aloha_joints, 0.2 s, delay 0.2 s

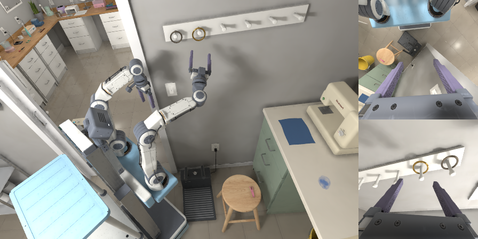R joints 18 0 87 116 56 -81, 771 -153 1488, 74 54 39, -66 66 34, 80. L joints -32 -3 69 0 115 33, 506 41 1255, 0 0 -100, 0 100 0, 80. Torso joints 614. Camera 61 -775 2035, 43 54 -73, 68 -72 -13
[-0.567, -0.054, 1.196, 0.000, 2.000, 0.568, 1.00, 0.310, 0.004, 1.515, 2.025, 0.973, -1.413, 1.00, 0.614]

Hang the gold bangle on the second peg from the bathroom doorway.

done
